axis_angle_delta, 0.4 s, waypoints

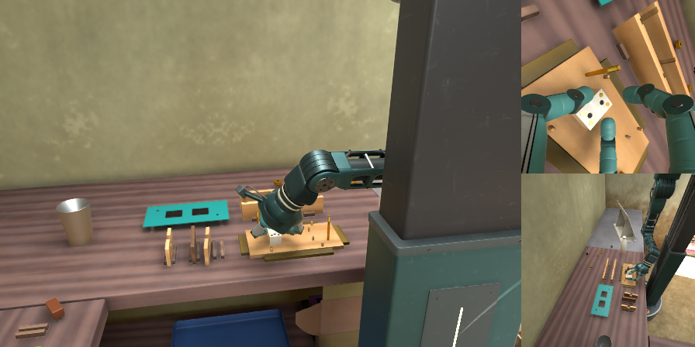R 198 234 51, 71 3 -70, 37 -87 34, 39, tips 0 -28 152, 24 14 152, -24 14 152. Base. Camera -621 358 534, 91 -11 -39, -13 -99 -3

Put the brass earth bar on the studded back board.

position: 2.3 -1.2 5.7; rotation: -0.11 0.34 0.93 13.9; gripper: 3.6; thumb: 0.0 0.2 -0.1; index: -0.3 -0.1 -0.1; middle: 0.4 -0.2 -0.2
base: 0.0 0.0 0.0
